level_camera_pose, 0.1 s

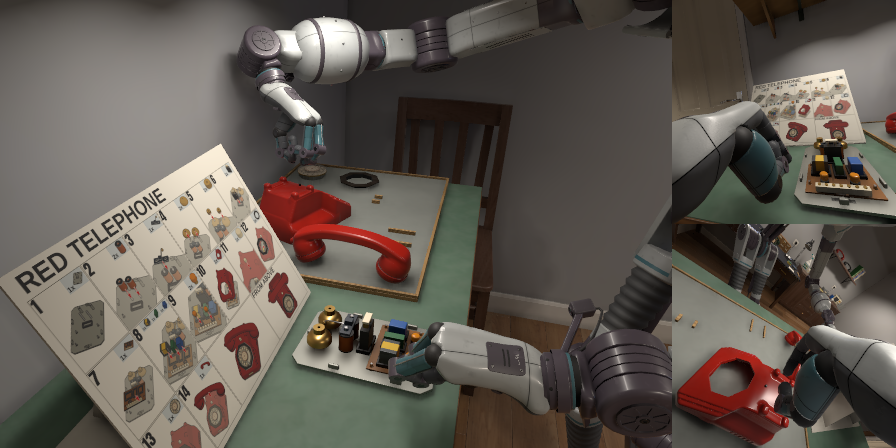R -81 353 995, -10 98 -20, 79 -4 -62, 3, tips 24 41 133, 27 75 135, 8 54 93. L 93 448 475, -58 70 43, 81 57 16, 0, tips 29 -54 100, 26 -59 153, 8 -54 93. Base. Camera 503, 0 44 90, 100 -1 0
R480588499490598480579496438003t500500500i500500500m500500500 L523612369442570543581557516000t500500500i500500500m500500500 B500500500

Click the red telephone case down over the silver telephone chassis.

R480589499490598481579496438003i500499500 Lt500498500i499499500
